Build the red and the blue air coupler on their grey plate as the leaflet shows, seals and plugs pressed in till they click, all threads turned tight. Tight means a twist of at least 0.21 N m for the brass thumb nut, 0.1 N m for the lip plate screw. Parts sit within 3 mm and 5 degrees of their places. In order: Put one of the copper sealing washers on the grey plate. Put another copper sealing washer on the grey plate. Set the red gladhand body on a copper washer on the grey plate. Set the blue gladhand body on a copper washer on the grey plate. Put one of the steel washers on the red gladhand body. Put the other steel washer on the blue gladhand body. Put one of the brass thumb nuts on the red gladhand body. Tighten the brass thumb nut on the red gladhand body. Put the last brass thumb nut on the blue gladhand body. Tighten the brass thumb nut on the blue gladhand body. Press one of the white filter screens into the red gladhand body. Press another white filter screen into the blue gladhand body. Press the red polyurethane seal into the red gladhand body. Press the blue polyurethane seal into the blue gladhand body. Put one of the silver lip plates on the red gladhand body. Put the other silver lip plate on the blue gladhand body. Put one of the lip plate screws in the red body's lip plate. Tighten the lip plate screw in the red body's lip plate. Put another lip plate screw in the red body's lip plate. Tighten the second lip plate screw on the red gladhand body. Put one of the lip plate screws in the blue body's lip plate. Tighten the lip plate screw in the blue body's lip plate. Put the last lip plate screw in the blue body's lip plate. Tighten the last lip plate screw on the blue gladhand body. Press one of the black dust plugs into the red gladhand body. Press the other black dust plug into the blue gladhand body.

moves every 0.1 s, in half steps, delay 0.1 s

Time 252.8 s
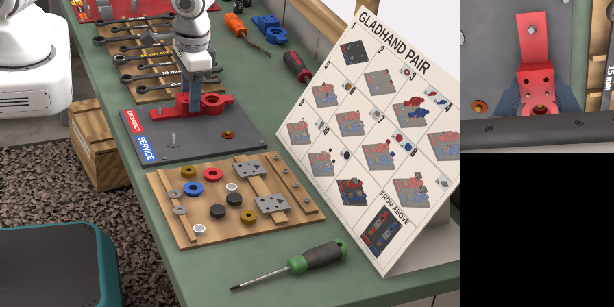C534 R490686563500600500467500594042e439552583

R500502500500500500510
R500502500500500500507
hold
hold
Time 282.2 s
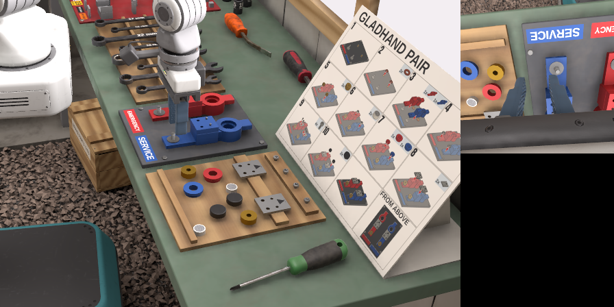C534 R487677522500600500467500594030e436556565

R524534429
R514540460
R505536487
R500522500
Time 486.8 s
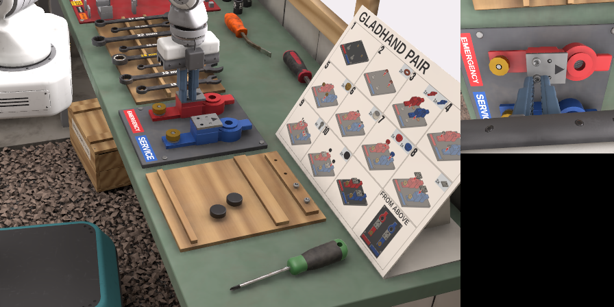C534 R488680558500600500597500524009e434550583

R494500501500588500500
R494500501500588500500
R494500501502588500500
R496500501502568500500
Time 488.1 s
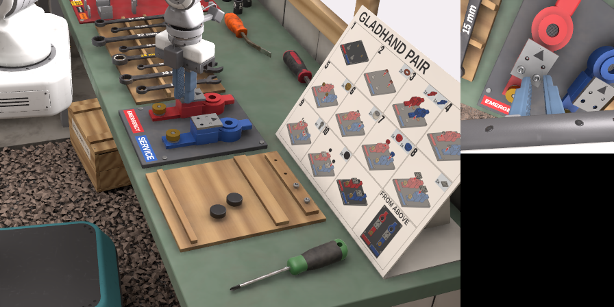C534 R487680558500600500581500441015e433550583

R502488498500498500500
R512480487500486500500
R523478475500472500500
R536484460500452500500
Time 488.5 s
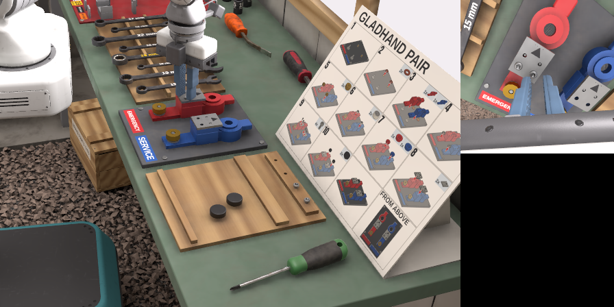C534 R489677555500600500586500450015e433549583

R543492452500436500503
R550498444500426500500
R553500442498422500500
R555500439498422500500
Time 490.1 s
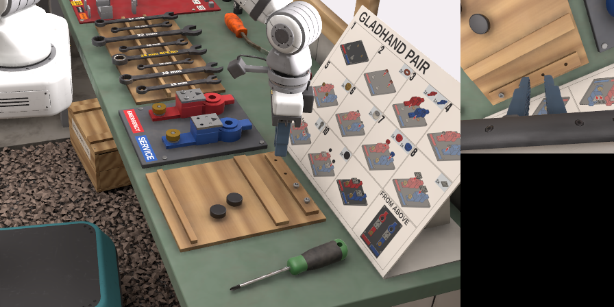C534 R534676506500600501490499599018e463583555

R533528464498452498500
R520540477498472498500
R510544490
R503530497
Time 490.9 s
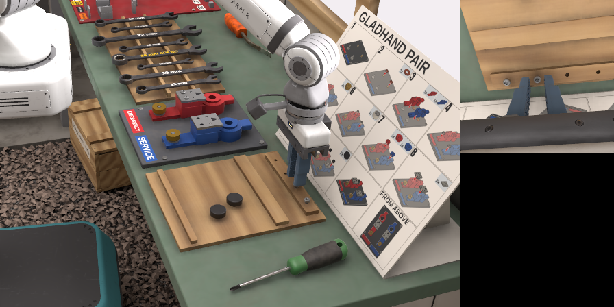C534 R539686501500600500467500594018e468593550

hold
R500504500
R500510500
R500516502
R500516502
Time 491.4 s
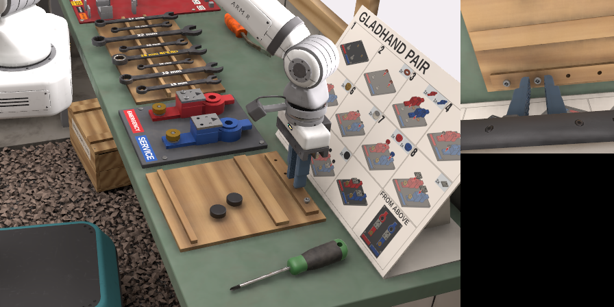C534 R539687501500600500467500594018e468594550

R500510500
hold
hold
R500500500500500500482
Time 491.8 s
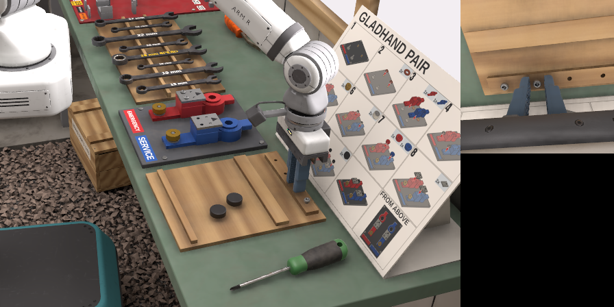C534 R539689501500600500467500594018e468594550

hold
hold
hold
hold
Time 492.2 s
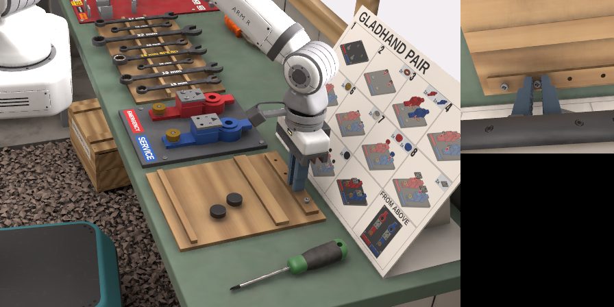C534 R539689501500600500467500594010e468594550

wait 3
R500488500
R498472500
R495442505
R486422513
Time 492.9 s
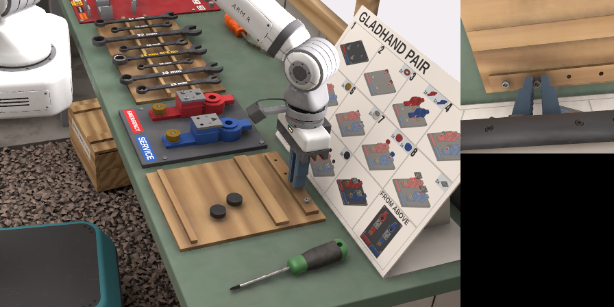C534 R539686501500600500467500594010e468593550

R464430534
R438456554
R424478567
R421492572
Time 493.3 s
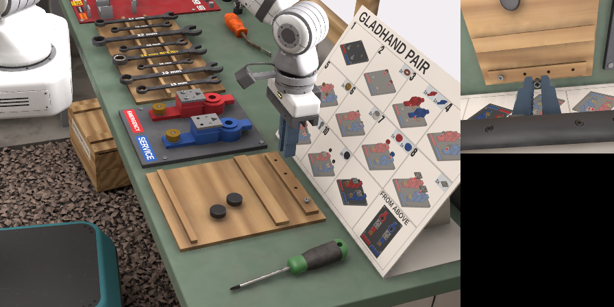C534 R532674508500600500467500594010e460579556

R421500572
R419500572
R419500572
R419500572502500500500
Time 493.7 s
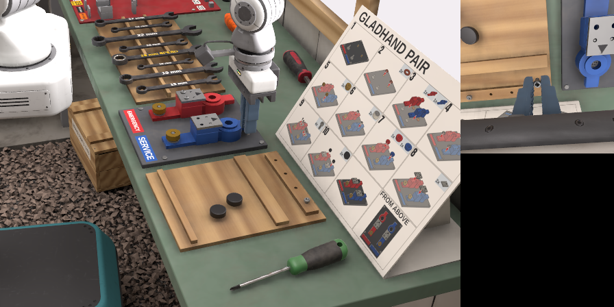C534 R513673525500600500467501594010e446561568

R421502570
R426504567
R447514548
R469522529
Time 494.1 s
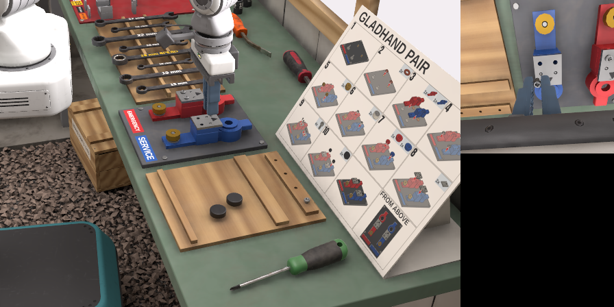C534 R497673539501600500467500594010e437553576

R488520511
R497510503
R500504500
hold
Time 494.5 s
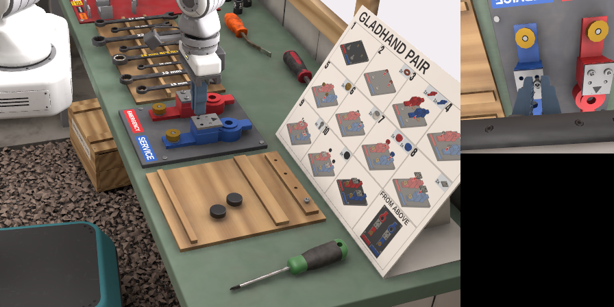C534 R494677541501600500467500594010e437553576

hold
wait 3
R498502498
R498506498
R500508500
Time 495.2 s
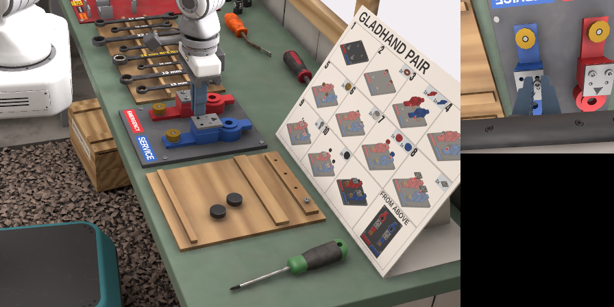C534 R494677541501600500467500594010e437553575

R500510500
R500512500
R500512500
R500508500
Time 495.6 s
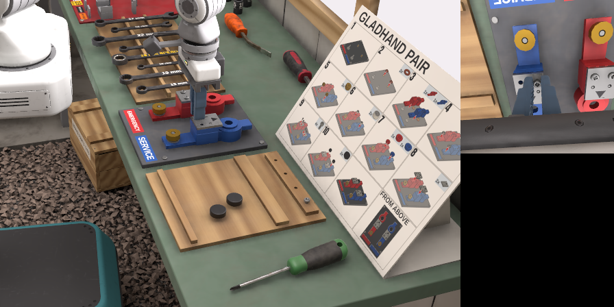C534 R494680541500600500467500594010e439554575

hold
hold
R500502500500546500500
R500500500500592500500
R500500500502614500500
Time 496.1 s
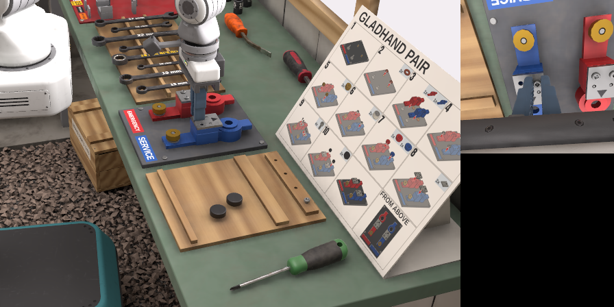C534 R494680541501600500488500599010e439554575

R500500500502610500500
R500500500502584500500
R500500500500556500500
R500500500500542500500
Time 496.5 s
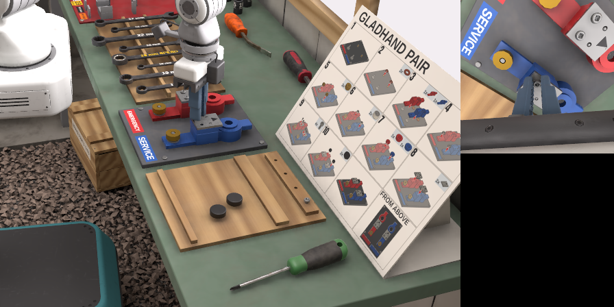C534 R494680541500600500550500587010e439554575

R500500500500538500500
R500500500502536500500
R500500500502542500500
R500500500500568500500
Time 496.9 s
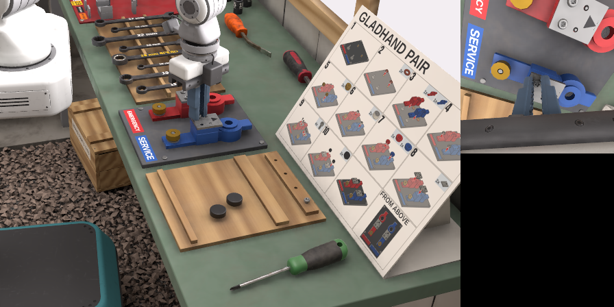C534 R494680541500600500573500569010e439554575

R500500498500596500500
R500500498502610500500
R500500498502610500500
R500500498500584500500
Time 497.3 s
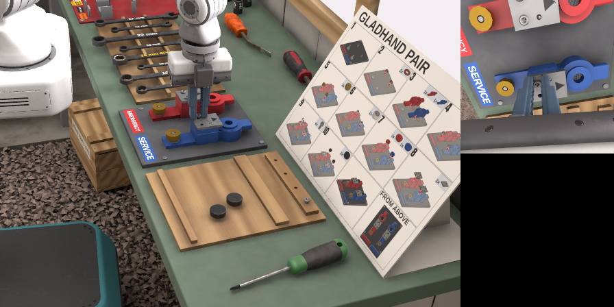C534 R494680541500600501600500504010e439554574

R498500498498556500500
R498500498500540500500
R498500498500538500500
R498500498500538500500
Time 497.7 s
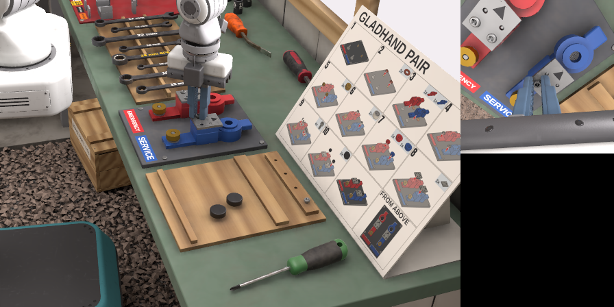C534 R495680541500600501594500466010e439554575

R498500498500542500500
R498500498500568500500
R498500498500596500500
R498500498500610500500
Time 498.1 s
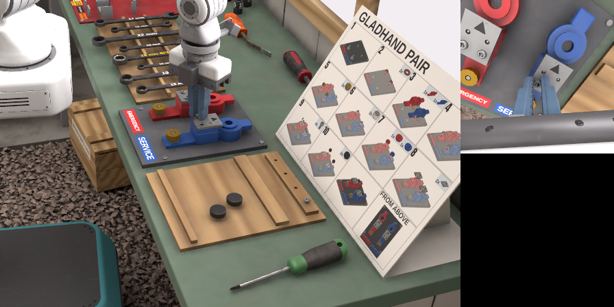C534 R495680541500600501576500435010e439554574

R498500498500614500500
R498500498500614500500
R498500500500598500510
R498500500500520500504
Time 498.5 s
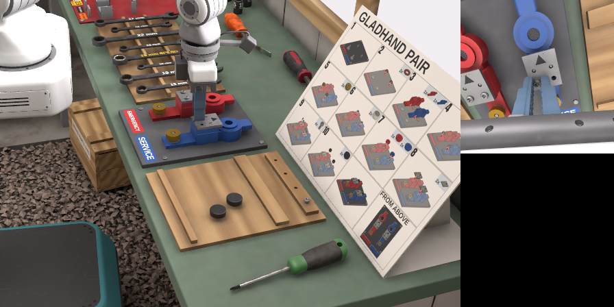C534 R495680541501600500496500400010e439554574

R498500500500434500500
R500498500498390500500
R500498500498380500500
R500500500500378500500
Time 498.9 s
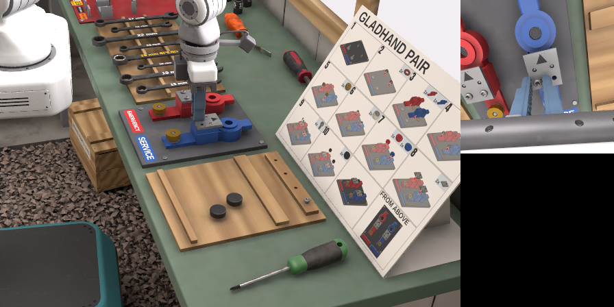C534 R494680541500600500529500404014e439554575

R500500500500378500500
R500500498500380500500
R498498500498380500500
R500500500498380500500
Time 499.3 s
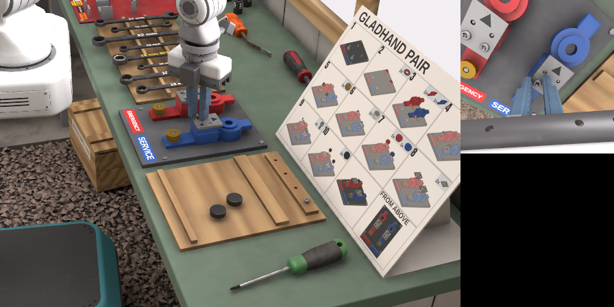C534 R494680541500600501596500471014e439554575

R500500500500378500500
R500500500500378500500
R500500500500380500500
R500500500498380500500
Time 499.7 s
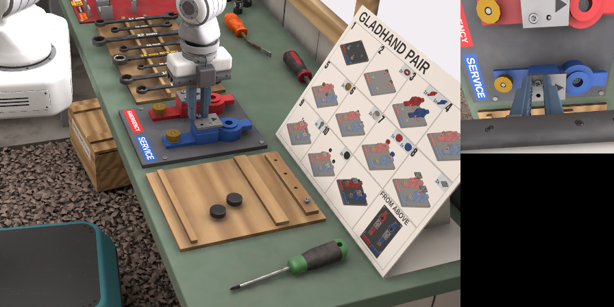C534 R494680541500600501583499555014e439554574

R500500500498380500500
R500498500498378500500
R500498500500378500500
R500500500500380500500
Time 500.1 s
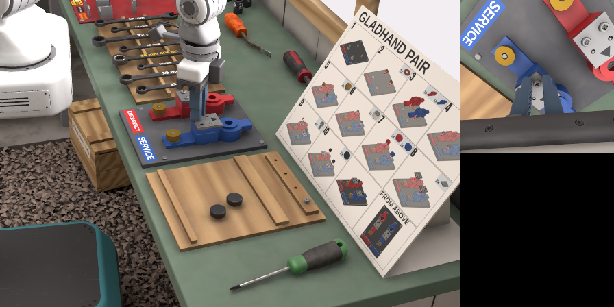C534 R494680541500600500511500599014e439554575

R500500500500380500500
R500500500498378500500
R500500500498378500500
R500500500500380500500
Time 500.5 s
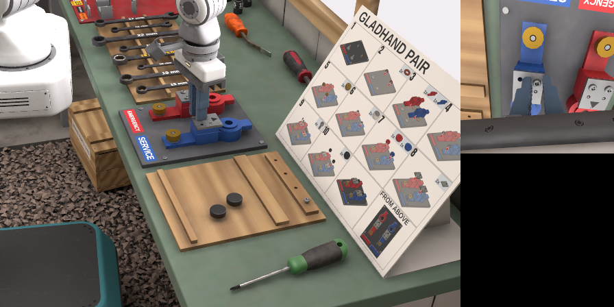C534 R494680541500600500431500572014e439554575

R500500500500380500500
R500498498500380500500
R498500500498378500500
R500500500498378498500
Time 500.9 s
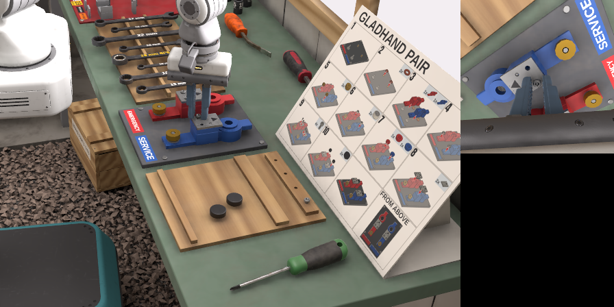C534 R494680541500600501400500504014e439554574

R500500500500396498486
R500498500500478500500
R500500500500564500500
R498500500500610500500
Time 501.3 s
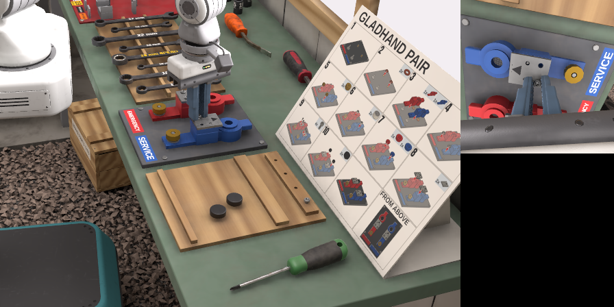C534 R494680541500600500412500453010e439554575

R498500500502620500500
R498500500502622500500
R498500500502622500500
R498500500502620502500
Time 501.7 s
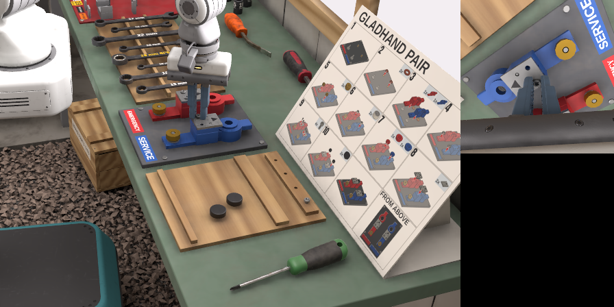C534 R495680541501600500407501537009e438554575

R498500500502620502500
R498500500500622500500
R498500500500622500500
R498500500502620500500
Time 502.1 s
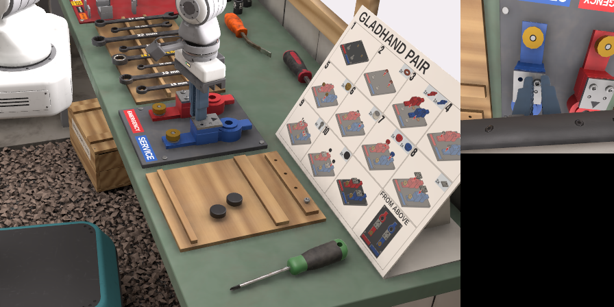C534 R495680541501600500469501595009e439554575

R498500500502620500500
R498500500502622500500
R498500500502616500500
R498500500502588500500
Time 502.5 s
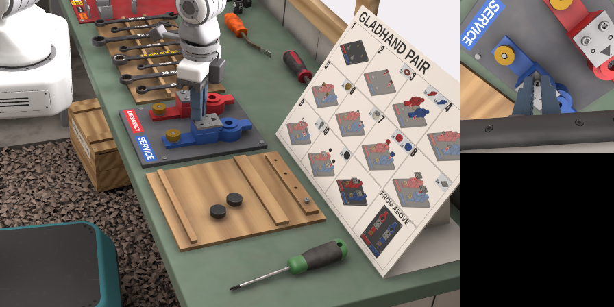C534 R495680541501600500553500585009e439554575

R498500500502558500500
R498500500502544500500
R498500500500540502500
R498500500500540502500
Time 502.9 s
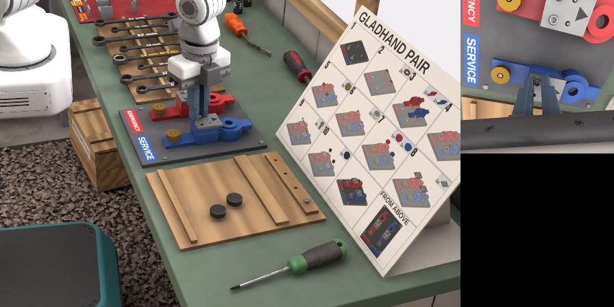C534 R495680541501600500584499554009e439554575

R498500500502546500500
R498500500502572500500
R498500500500600500500
R498500500500616500500
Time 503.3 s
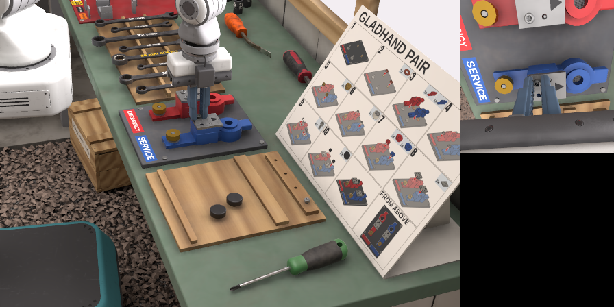C534 R495680541500600500597499522009e439554574

R498500500502620500500
R498500500502622500500
R498500500500622500500
R498500500500620500500
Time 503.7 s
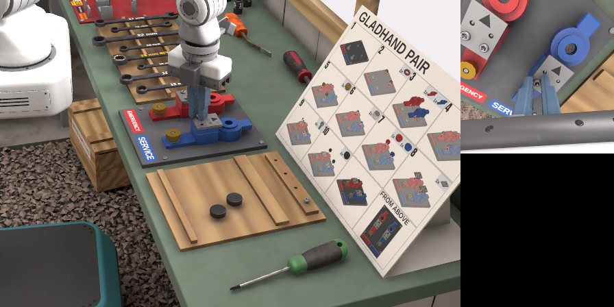C534 R494680541500600500581500441009e439554574

R498500500502620500500
R498500500502622500500
R498500500500614500500
R498500500500572500500
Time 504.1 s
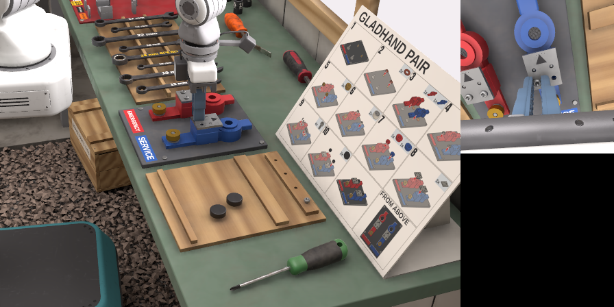C534 R494680541501600500496500400009e439554575

hold
R498500500500504500500
hold
hold
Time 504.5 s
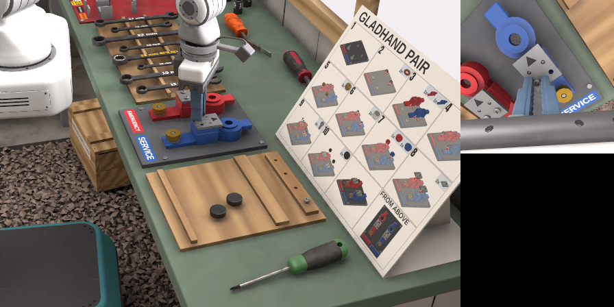C534 R494680541501600500474500403009e439554575

R498500500500450502510
R498498500500402502504
R498498500500380500500
R500500500500378500500
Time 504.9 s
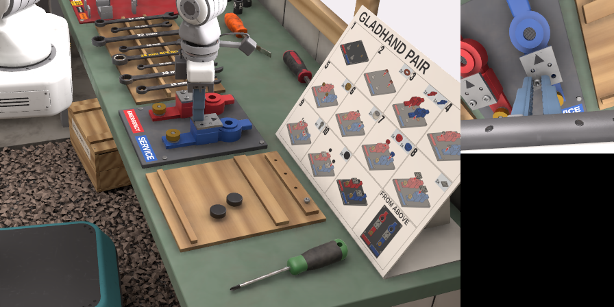C534 R494680541500600500528500404019e439554575

R500500500498378500500
R502500500498378500500
R500498500500378500500
R500500500500378500500
